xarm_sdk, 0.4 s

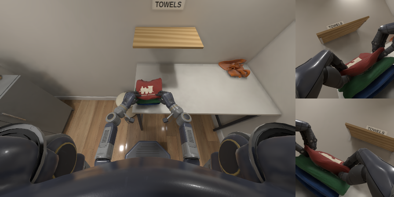R 467 -75 88, 60 48 -64, 64 20 74, 3, tips 17 37 125, 20 57 127, 3 54 126, -12 47 122, -27 49 109. L 466 62 89, 59 -49 -64, -63 21 -75, 4, tips 16 -33 125, 21 -53 126, 4 -52 127, -13 -47 122, -28 -49 109. Base. Head 0 60. Camera 99 0 695, 50 0 -87, 0 -100 0
right.set_servo_cartesian([467.1, -74.9, 87.7, 130.7, -10.7, 119.8])
right.set_gripper_position(26)
right.move_thumb(17.3, 37.3, 125.1)
right.move_index(20.3, 56.9, 127.1)
right.move_middle(3.0, 53.6, 126.3)
right.move_ring(-12.3, 47.0, 121.7)
right.move_little(-27.4, 49.1, 108.9)
left.set_servo_cartesian([465.8, 61.7, 89.5, -130.7, -10.6, -120.5])
left.set_gripper_position(35)
left.move_thumb(15.8, -33.4, 125.0)
left.move_index(21.1, -53.0, 126.4)
left.move_middle(3.5, -51.9, 126.8)
left.move_ring(-12.8, -47.4, 122.2)
left.move_little(-27.6, -49.0, 109.4)
base.move(0.0, 0.0, 0.0)
head.move(-0.1, 59.9)

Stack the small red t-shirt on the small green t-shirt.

right.set_servo_cartesian([463.7, -75.0, 91.9, 130.8, -10.7, 119.7])
right.set_gripper_position(282)
right.move_thumb(14.9, 22.0, 124.2)
right.move_index(20.1, 71.4, 125.3)
right.move_middle(4.5, 71.8, 125.6)
right.move_ring(-12.2, 69.4, 121.6)
right.move_little(-28.0, 72.0, 109.5)
left.set_servo_cartesian([462.1, 61.7, 93.0, -130.8, -10.7, -120.5])
left.set_gripper_position(278)
left.move_thumb(14.8, -22.7, 124.1)
left.move_index(20.9, -72.8, 124.8)
left.move_middle(4.1, -71.8, 124.9)
left.move_ring(-12.0, -68.5, 122.1)
left.move_little(-27.8, -70.1, 109.3)
head.move(-0.2, 59.8)
